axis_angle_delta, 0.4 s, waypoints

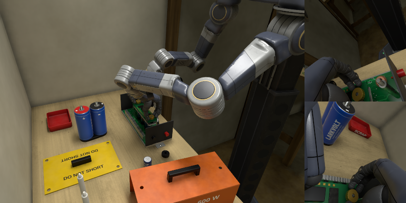R 483 -129 98, 1 0 -100, 99 -13 1, 22, tips 16 28 123, 24 64 124, 6 66 125, -10 43 56, -22 42 51. L 438 8 97, 0 0 -100, 84 54 0, 26, tips 15 -26 124, 23 -67 126, 6 -67 125, -10 -40 66, -21 -39 59. Base. Camera 563 734 611, -15 -85 -51, -99 16 3

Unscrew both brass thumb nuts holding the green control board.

right position: 0.0 0.0 -0.1; rotation: -0.71 0.49 0.50 0.6; gripper: 0.3; thumb: 0.1 2.0 -0.6; index: -0.1 -0.8 -0.2; middle: 0.0 -0.9 -0.3; ring: 0.0 -0.3 0.7; little: 0.1 -0.2 0.6
left position: 0.0 0.0 0.0; rotation: 0.44 -0.34 0.83 0.3; gripper: 1.0; thumb: 0.1 -1.6 -0.5; index: 0.0 0.8 -0.2; middle: -0.1 0.7 -0.2; ring: 0.0 0.0 -0.1; little: 0.0 0.0 -0.1
base: 0.0 0.0 0.0
